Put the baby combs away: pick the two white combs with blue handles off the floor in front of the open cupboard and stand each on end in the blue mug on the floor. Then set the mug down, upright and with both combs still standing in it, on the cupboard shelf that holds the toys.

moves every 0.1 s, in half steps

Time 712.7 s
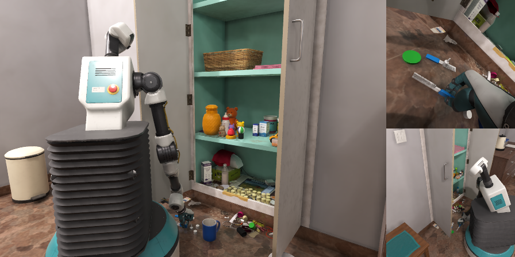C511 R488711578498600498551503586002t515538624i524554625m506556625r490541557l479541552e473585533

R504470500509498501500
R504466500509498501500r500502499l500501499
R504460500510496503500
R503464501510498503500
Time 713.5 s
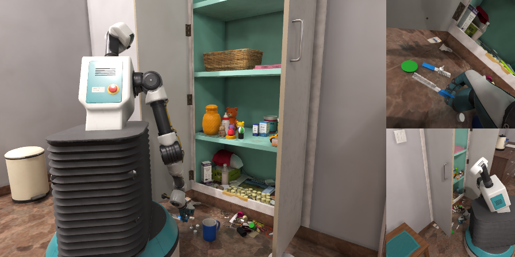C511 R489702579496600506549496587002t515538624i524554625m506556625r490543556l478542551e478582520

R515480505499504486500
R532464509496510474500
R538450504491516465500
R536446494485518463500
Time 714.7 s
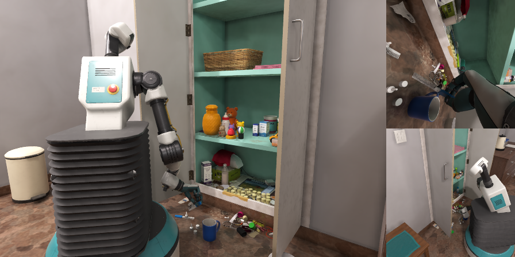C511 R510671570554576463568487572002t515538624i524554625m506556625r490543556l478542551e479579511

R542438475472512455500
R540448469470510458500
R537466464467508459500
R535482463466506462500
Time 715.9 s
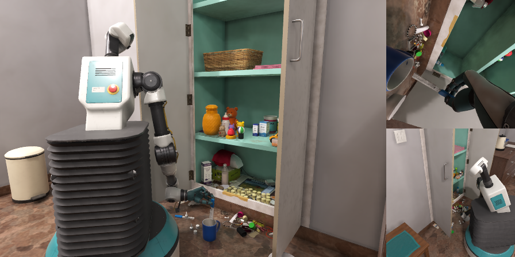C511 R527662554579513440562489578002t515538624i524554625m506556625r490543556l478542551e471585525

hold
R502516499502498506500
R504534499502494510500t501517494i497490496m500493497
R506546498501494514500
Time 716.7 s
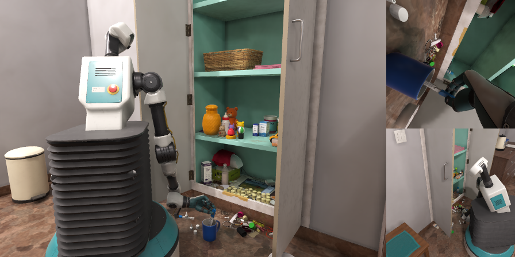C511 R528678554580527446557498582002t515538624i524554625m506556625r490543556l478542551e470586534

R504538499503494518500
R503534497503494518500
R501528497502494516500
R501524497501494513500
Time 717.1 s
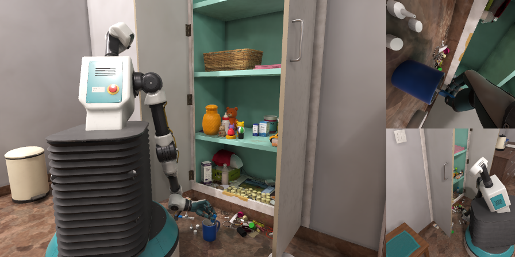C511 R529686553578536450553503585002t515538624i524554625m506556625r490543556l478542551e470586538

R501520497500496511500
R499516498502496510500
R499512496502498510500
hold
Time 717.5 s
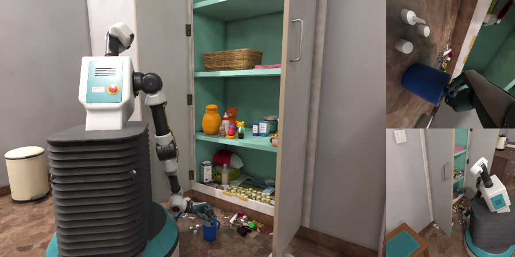C511 R529690553577542451551506586002t515538624i524554625m506556625r490543556l478542551e470586544

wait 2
Rt502513495i498492497m500495497
Rt501504499i499497499m500498499
Rt500499500i500501500m500501500
Rt500497500i500503500m500503500
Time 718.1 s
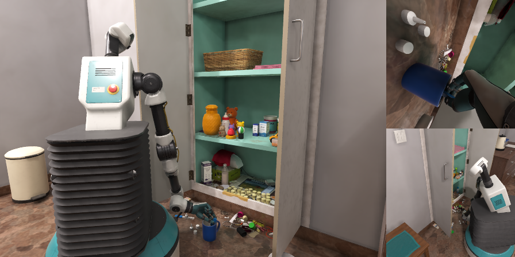C511 R529690553577542451551506586004t515537625i523555626m507557625r490543556l478542551e470586544

Rt500496500i500505500m500505500
Rt500492500i500510500m500508500r500498504l501498503
Rt500494500i500507500m500505500l500499503
Rr500498507l501498505
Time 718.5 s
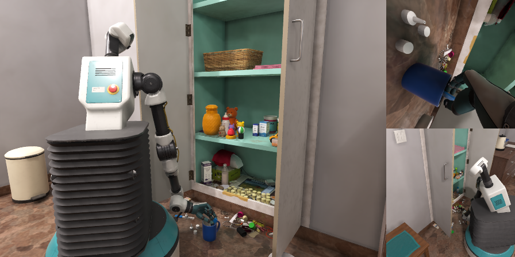C511 R529690553577542451551506586018t514530625i523563625m507564625r490542559l478541553e470586543

Rr500500504l500499503
Ri501502500r500500504
R500494500i501503500m500501500r500500502l500500502
R501482502500502494500r500500502
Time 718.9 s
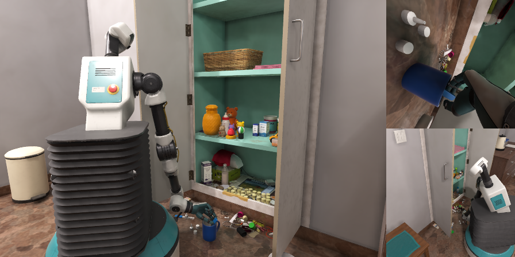C511 R529690553577542451551506586020t514529624i524564625m507564625r490541564l478540557e470586543

R501470504499504486500t501498500i500504501m500502500r500500502
R500456504498506479500i500504501l500500502
R496448501498508477500t500494500i500505500m500506500r500499501
R495436504499510475500l501500501
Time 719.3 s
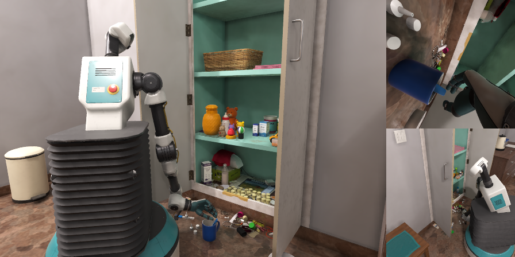C511 R529682553579532448555501584027t515526624i524569626m507567625r490541566l478540559e470586537

R494428517503508475500t500495500i500503500m500505500l501499501
R495426541516504481500t500495500i500504500m500504500
R497434559530498488500t500495500i500504500m500504500
R500456571540492499500t500496500i500504500m500504500
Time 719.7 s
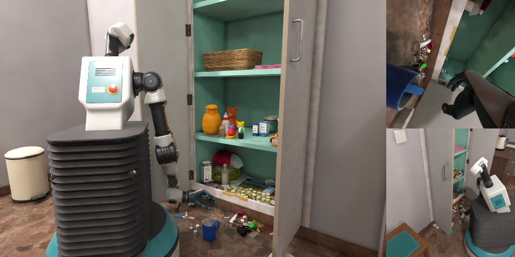C511 R528669560581528448557486581039t515520624i524574626m507574625r490540566l479539560e472585528

R500478571545488506500t500496500i500504500m500504500
R501494568544484513500
R500502565543484515500t500497500i500503500m500503500
R497504559539484517500
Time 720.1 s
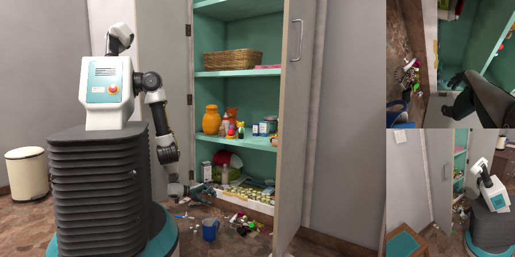C511 R528668575582546467551466579047t515516624i524578626m507578625r490540566l479539560e474584526

R494504556538484519500
R491504553536484520500
R490504547531488518500
R494500533521492511500
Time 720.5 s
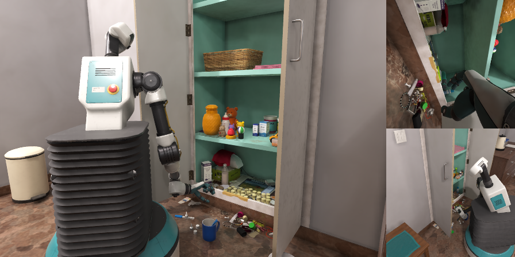C511 R526670586577562488549454574049t514515624i524579626m507579625r490540566l479539560e475584526

R500498515510496505500
hold
hold
hold
Rt505501500i500504500m500501500
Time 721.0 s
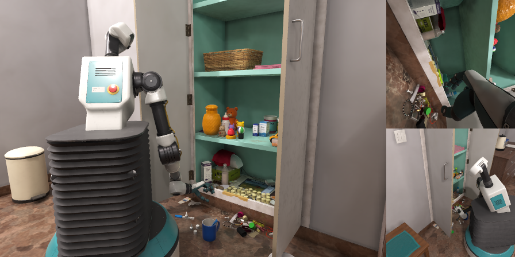C511 R526671589576564492549451572049t515515624i524579626m507579625r490540566l479539560e475584526

Rt530517498i501519498m500511502r500499505l500500501
Rt550540486i502540490m499535500r498509535l499500515
Rt547559468i502549480m498556489r494552554l492522540
Rt518566456i501539479m498557477r492596529l483565535
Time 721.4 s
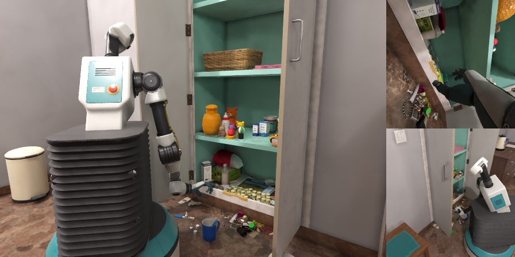C511 R526671589576564492549451572049t571563604i526626612m506627622r486569617l477549592e475584526

Rt488553463m498537477r495587499l480579508
Rt483531477i500509492r499548482l487559485
Rt491511492i500505495m500505494r500514490l497525484
Rt496503498i500504495r500509491l501507493
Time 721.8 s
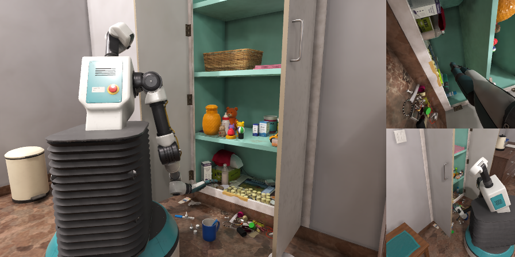C511 R526671589576564492549451573029t558604573i526642599m504653602r483639603l459622587e475584526

R500500504507496506500t498500501m500501499
R502506516517488517500t498500501i500502497l501500500
R504510522525480526500i501503497l500502497
R503512525528476534500
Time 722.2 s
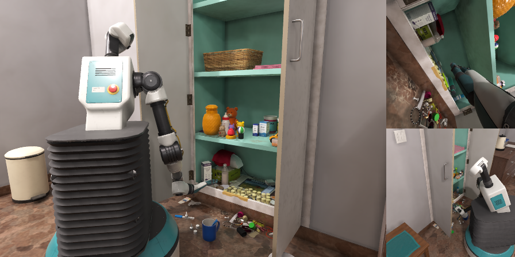C511 R527673592568573507549449571029t555604574i527643598m504654602r483645597l461620588e477583524

R499510524528478538500i501503497
R492510524528478543500i500502498
R488508524527478545500
R481506523524478551500
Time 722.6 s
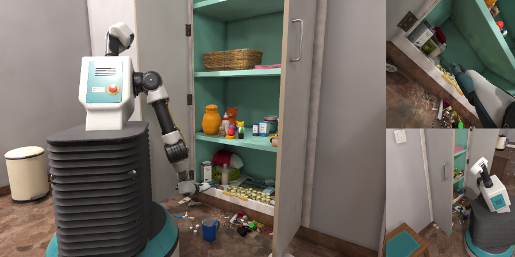C511 R524676598541586530553451569030t555604574i527645596m504654602r483645597l461621588e484580520

R475504523521478554500
R469502521519480559500i500499500
R469500521513484561500
R472496522508486557500i500499501
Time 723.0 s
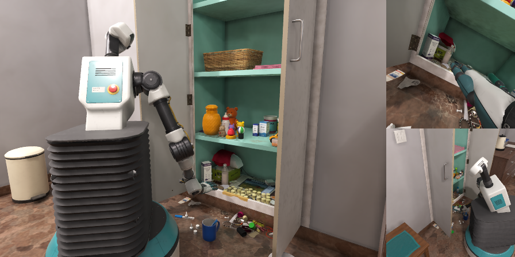C511 R517678603500591543561466572030t555604574i527644596m504653602r483645597l461621588e490578519

R475494523505490550500
R477492524502492542500
R479492523498496539500
R481490527493498537500
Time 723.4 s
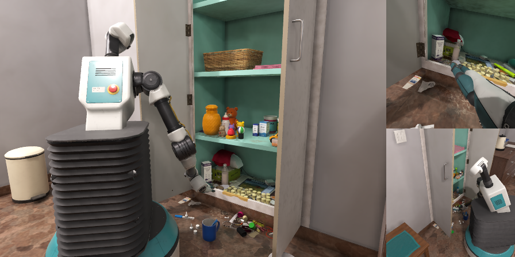C511 R511677608472586542564485575030t555604574i527644597m504653602r483645597l461621588e492577521

R481492529491498536500e506502526
R482492531487500533500e498506529
R480494531485504532500
R480490536483506533500
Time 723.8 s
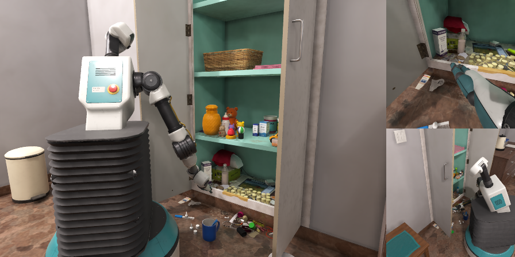C511 R507677614452581534566507575030t555604574i527644597m504653602r483645597l461621588e493578527

R474492538477508535500
R468490545470512538500
R460488550460516540500
R453486551452522541500
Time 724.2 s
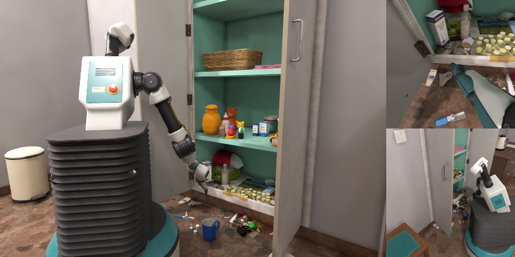C511 R500675622434572522566541564030t555604574i527644597m504653602r483645597l461621588e492579536

R451486545449530539500
R451490539451536539500
R453498529453540534500
R456506519456544530500
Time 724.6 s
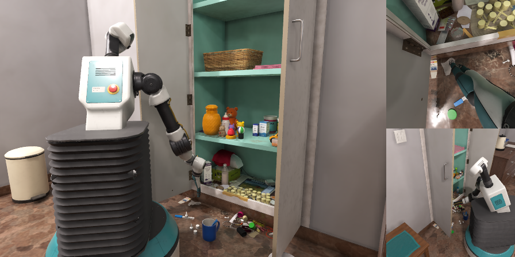C511 R490674629422560518563573528030t555604574i527644597m504653602r483645597l461621588e487580549

R459512512461544526500
R464516506464544523500
R464520501468544521500
R465520499471542518500
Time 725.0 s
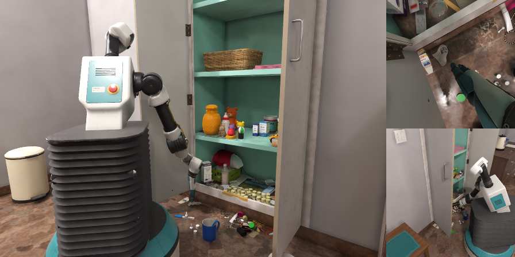C511 R483678631420553527554584494030t555604574i527644597m504653602r483645597l461621588e482580559

R464520497474538515500
R465516494475536512500
R467516492475534512500
R468514491477530511500
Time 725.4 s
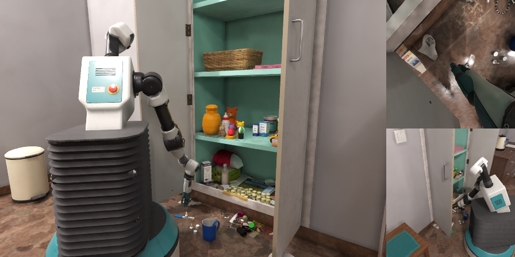C511 R476683630424552539539585463030t555604574i527644597m504653602r483645597l461621588e477579566

R474508493484522508500
R485502495491512504500
R495496498496506501500
R499494498
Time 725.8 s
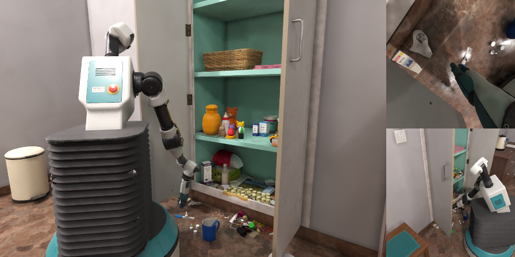C511 R473684630425552542533583455030t555604574i527644597m504653602r483645597l461621588e475578569

hold
hold
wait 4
R499494496
hold
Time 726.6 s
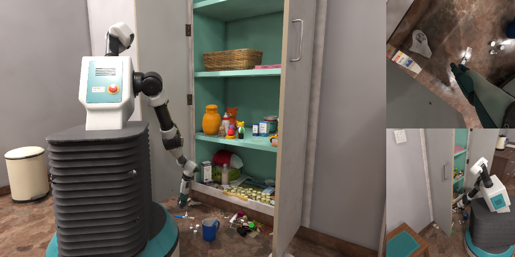C511 R473684630425552542532583455030t555604574i527644597m504653602r483645597l461621588e475579569

hold
hold
R497508497509504496500
R491524495521508494500
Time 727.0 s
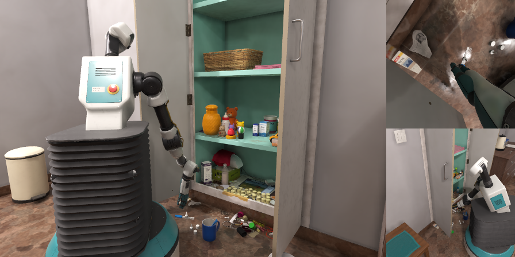C511 R473684630426552543533584456030t555604574i527644597m504653602r483645597l461621588e475579568

R486534493524510490500
R485534495523510489500
R489528494517508489500
R492520490513504489500
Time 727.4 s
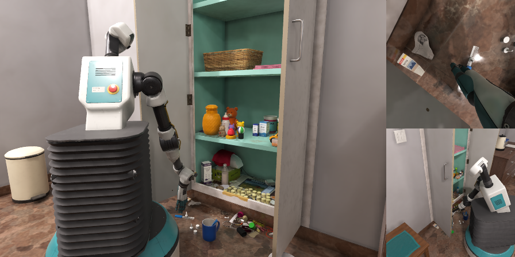C511 R471692629432548556536588468030t555604574i527644597m504653602r483645597l461621588e471580568

R493508492
R494502490
R497498493497502499500
R496496491494500502500
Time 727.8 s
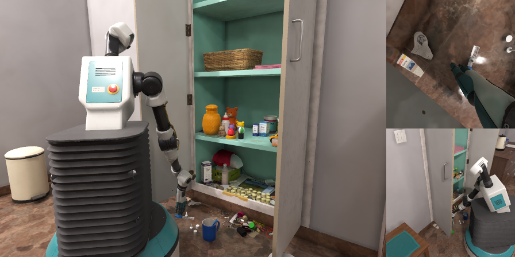C511 R470694628434549557539587470030t555604574i527644597m504653602r483645597l461621588e469580568

R496496489493500503500
R495494487494498502500
R492494486494496502500
R493496481493494503500
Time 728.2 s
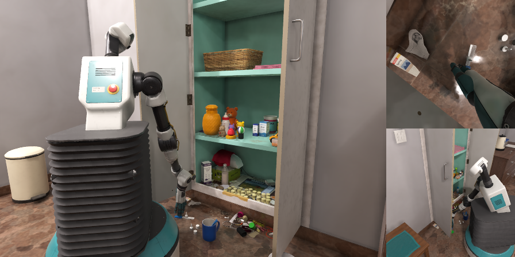C511 R469695625433551554538586466029t555604574i527644597m504653602r483645597l461621588e469581567

R493496481493494503500
R493496477492492501500
R491496471492490501500
R491496471494488500500
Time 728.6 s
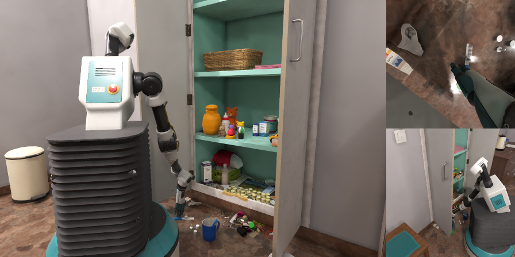C511 R468695621429553547538585463029t555604574i527644597m504653602r483645597l461621588e469581565

R492498469495486498500
R492498469495486498500
R495496470497490497500
R496496474497492497500
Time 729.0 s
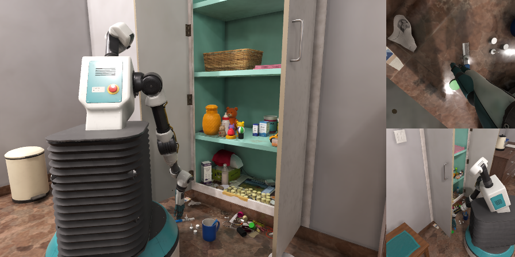C511 R466696615426555539543583464029t555604574i527644597m504653602r483645597l461621588e469583559

R498496477499492496500
R499496486499494498500
R497488493497494499500
R496476501496494500500
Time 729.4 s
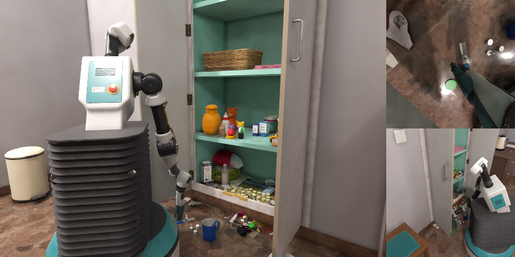C511 R466696612425557535546582464030t555604574i527644597m504653602r483645597l461621588e469584555

R493466505493492498500
R493460505492490497500
R490456508492490497500
R490456508491490495500
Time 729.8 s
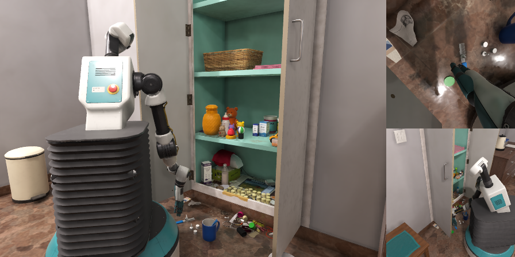C511 R465689612425560527549579463030t555604574i527644597m504653602r483645597l461621588e470585550

R492468507
hold
hold
R500496500500500500500
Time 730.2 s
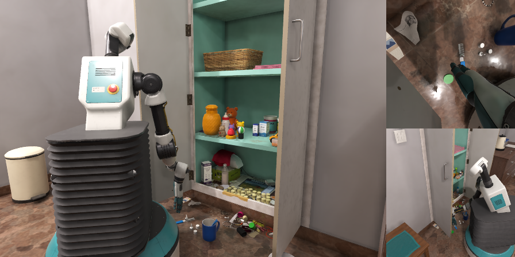C511 R464685613425562524551577462030t555604574i527644597m504653602r483645597l461621588e469585548

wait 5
R500498500
hold
hold
hold
Rt503498501i499498502m500499501
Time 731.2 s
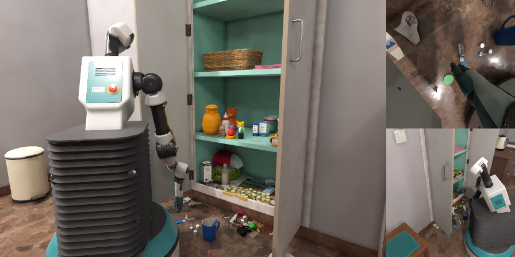C511 R464686613425562524551577462030t555604574i527644597m504653602r483645597l461621588e469585549

Rt519481511i496490510m499482514r500491508l500499500
Rt522453530i492478520m499429521r502453523l502480512
Rt499425543i490469522m501399489r505411505l511440511
Rt456411539i493475515m503418459r506412465l516424481
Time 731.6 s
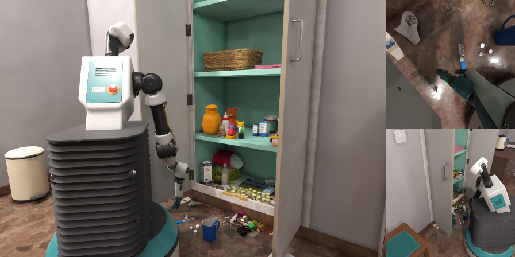C511 R464686613425562524551577462026t576560603i519623616m504580621r485592619l466593603e469585549

Rt442431520i497483508m502464457r505447450l512446460
Rt460462504i499493503l510481463
Rt483482497m500498493r501498489
Rt493492498m500499495r500500494l502500494
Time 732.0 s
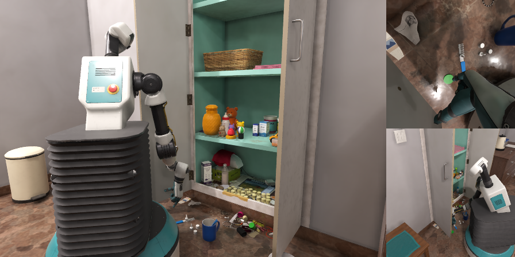C511 R464685613425562524551577462068t521492624i515606624m506544578r490540570l478539562e469585549

Rt494496498m500500496
R500498500508494499500t496511501i500489502
R501502502521484498500t498515501
R503506501532474498500t499516501i500487501
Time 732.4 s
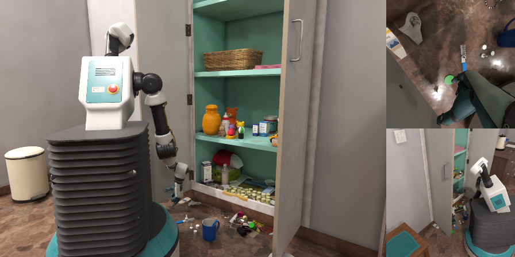C511 R464686614424561524553579469057t516498624i515596626m506544574r490540566l479539560e469585547

R505506502539468495500t499512500i499489500
R507506502543466494500t500512500i500490500
R506506500546462491500t500512500i500490500
R504504500549460489500t500511500i500490500
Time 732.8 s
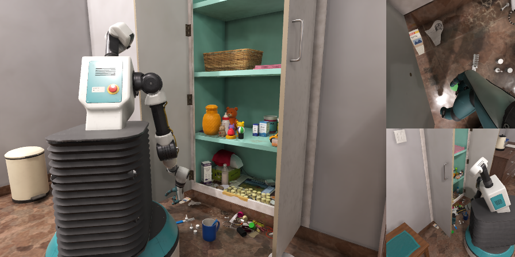C511 R465688614421557522559580505035t515514625i515583626m506544574r490540566l479539560e471586543

R501502497551460486500t500509500i500489500
R501500497552460484500t500498500i500498500
R501500497552460479500t500504499i500493499m500500499r500501499l500500499
R503498501549464476500t500503500m500500501r500501500l500499500
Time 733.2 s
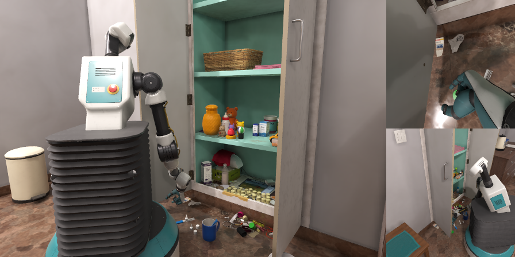C511 R465689614421557520560568543026t515519625i515576626m506544574r490540566l479539560e472585539

R503496501544470474500i500494500m500500501l500499500
R503492501537474475500t500499500i500499500m500500501l500500501
R500492500532476477500t501507499i501493499m500500499r500500499l500501499
R497492499526478479500t500501500i500499500m500501500r500499500l500501500
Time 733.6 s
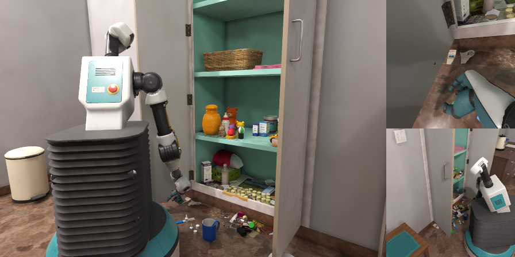C511 R466689614427565522557539573018t515523624i516569625m506543574r490541566l478539560e474585537

R494494496522480480500t500506499i500494499m500500499r500500499l501500499
R490492495521480481500t499499500i499502500m500500501r500500501l501500500
R487492494519480482500
R486490493517480483500
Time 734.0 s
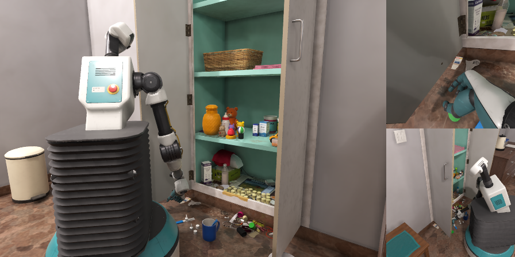C511 R464688614433571522550520584015t515526624i515568625m506543574r490540566l479539559e476585536

R487490494517480483500
R488488496519480482500
R488488498518482480500
R490488497518484480500
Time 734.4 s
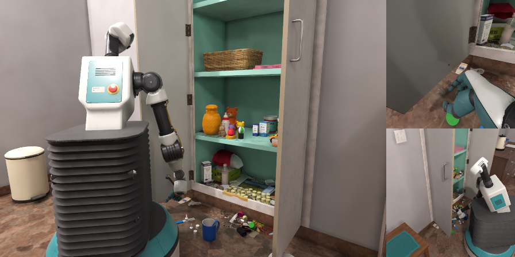C511 R462687613440577523540504591016t515525624i515569625m506543575r490540566l479539559e478584534

R494488500517486478500
R505490502516490474500
R512494504512494470500
R527502502506500465500
